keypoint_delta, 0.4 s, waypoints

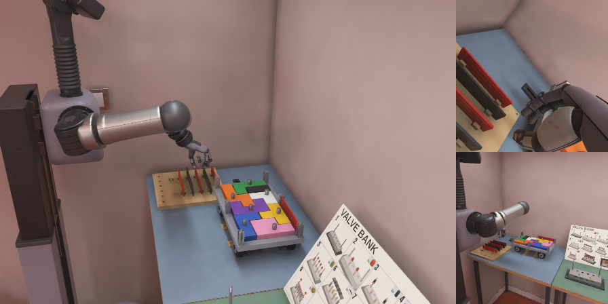R -99 746 1474, 1 100 -1, 98 -1 22, 18, tips 12 24 104, 20 55 105, 5 54 105, -8 34 55. Base. Camera 873, 0 42 91, 100 -1 0

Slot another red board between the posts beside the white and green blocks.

R425557569499499501499500501t500501500i500500500m500499500r500500500 B500500500
